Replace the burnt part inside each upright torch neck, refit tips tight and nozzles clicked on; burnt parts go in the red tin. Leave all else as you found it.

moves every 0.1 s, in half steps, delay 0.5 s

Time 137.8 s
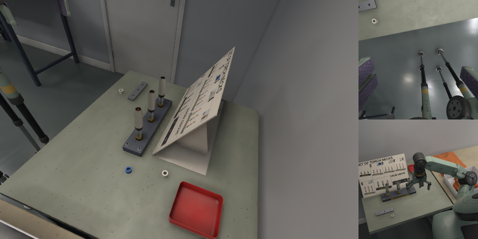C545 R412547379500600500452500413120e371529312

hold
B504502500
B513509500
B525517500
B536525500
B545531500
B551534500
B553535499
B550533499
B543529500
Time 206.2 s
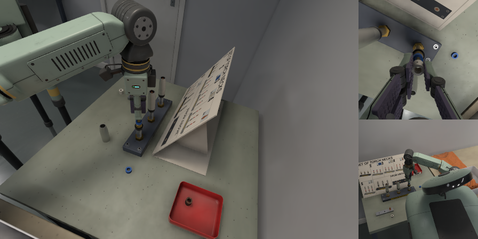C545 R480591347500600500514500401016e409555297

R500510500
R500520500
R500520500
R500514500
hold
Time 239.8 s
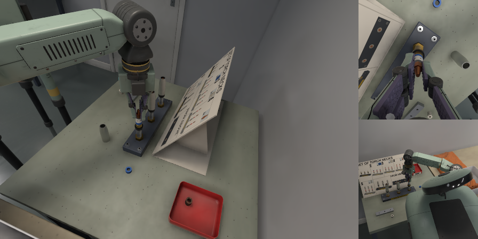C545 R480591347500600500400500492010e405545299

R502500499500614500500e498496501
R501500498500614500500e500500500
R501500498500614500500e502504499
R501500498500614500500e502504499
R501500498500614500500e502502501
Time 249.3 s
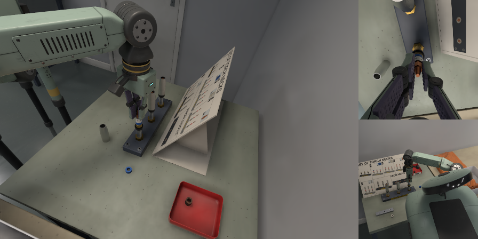C545 R480592347500600500587500450010e404541301

R500500500500434500500
R500500500500402500500
R500500500500392500500
R500500500500388500500e520548487
R500500500500388500500
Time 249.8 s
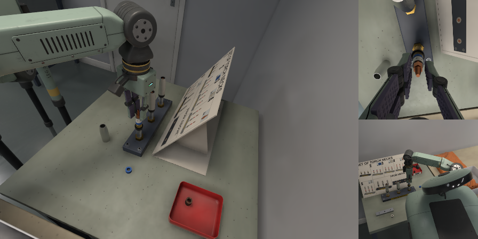C545 R480592347500600500589500455021e404541300

R500502500500392500500e514530494
R500500500500392500500e505510497
R500500500500390500500
R500500500500390500500e500500500
R502502501500388500500e500500500
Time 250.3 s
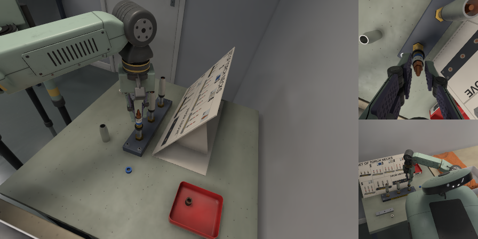C545 R480591347500600500589500545021e408552297

R500500500498390499500e495488503
R499500502501390498500
R500500500500390500500e498498499
R500500500500388500500e500500500
R500498500500388500500e495486503
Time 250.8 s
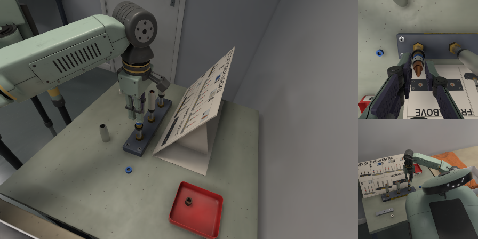C545 R480592347500600500513500599021e409554297

R500500500500412500500e496494501
R501500498500456500500
R500500500500486500500
R500500500
R500500500500500500479
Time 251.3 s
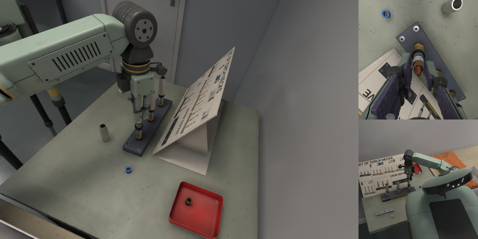C545 R480592347500600500425500566021e409554297

hold
hold
hold
hold
hold
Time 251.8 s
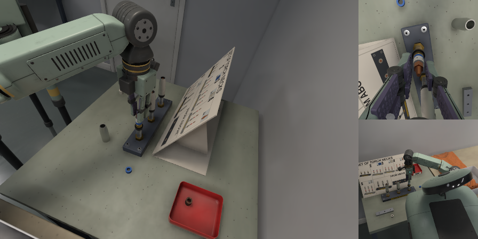C545 R480592347500600500413500549021e409553297

hold
hold
hold
hold
R502500501500522500500
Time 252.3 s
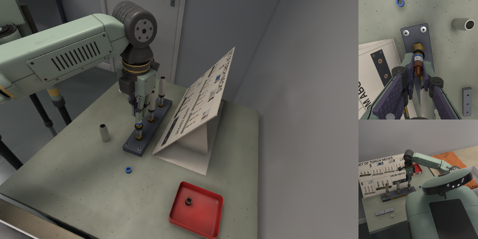C545 R480592347500600500413500549011e409553297

R502500501500562500500
R502500501500592500500
R501500498498604499500
R501500498498604499500e487468509
R501500498500608500500e494484505
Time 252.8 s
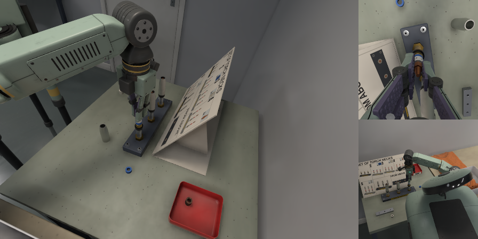C545 R480592347500600500416500554010e409553297

R501500498500604500500e499496502
R501500498500604500500e500500500
R500500500500604500500e502500501
R500500500500604500500e502500501
R500500500500604500500e502500501
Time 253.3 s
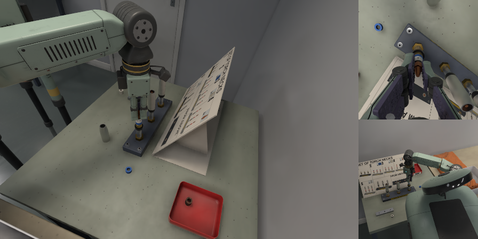C545 R480592347500600500487500599010e405546299

R500500500499604502500e502502501
R500500500499584502500
R498500499500546500500
hold
hold
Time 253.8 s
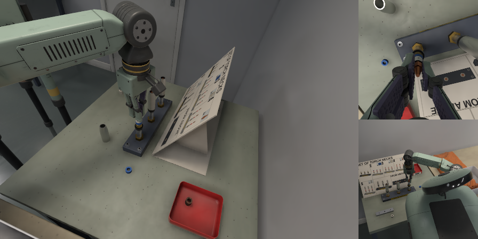C545 R480592347500600500571500570010e405546299

R498500499499500502515
hold
hold
hold
hold
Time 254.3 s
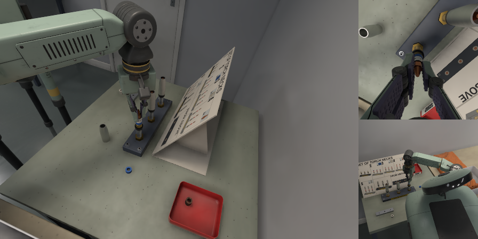C545 R480592347500600500592500539011e405544299

hold
hold
hold
R500478500
R500458500500500500516
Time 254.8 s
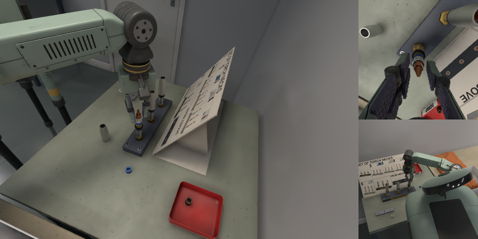C545 R480592347500600500592501539026e405544299

R492444500
R479444500
R455464497e465492492
R432492497
R414524496
R409544496502498501500
R415558498
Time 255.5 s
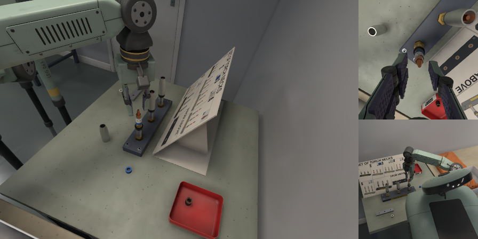C545 R478582347500600500592500539041e403540301

R432560499
R454558499499498502500
R471552500
R485540500
R494528500502498501500
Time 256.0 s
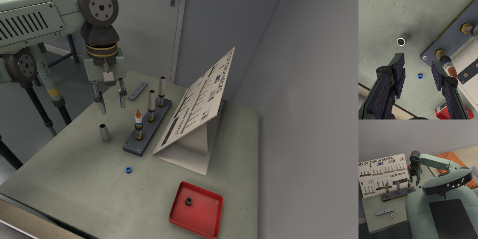C545 R458587346501600500592500539042e386544294

R500514500
R500504500500500500500
R500500500
hold
R500504500
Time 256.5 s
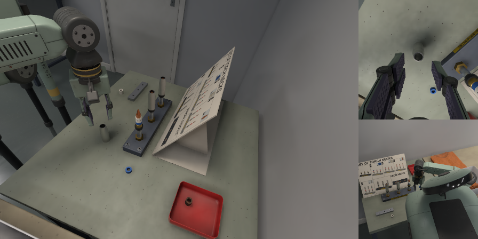C545 R451599346500600500591500541042e380550292

R500524500e504518493
R501544502
R501552502
R501550502
R499542502
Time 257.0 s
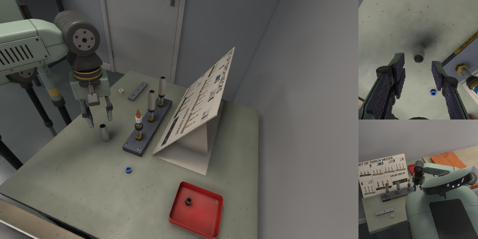C545 R451600346500600500591500541042e380550291

R500538500
R500532500
R500528500
R500520500
R500514500
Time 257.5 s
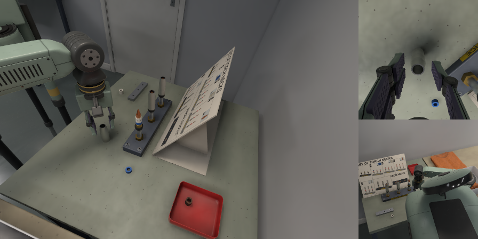C545 R451612347500600500591500541042e381555290

hold
hold
hold
R500500500500500500460
R500500500500500500460
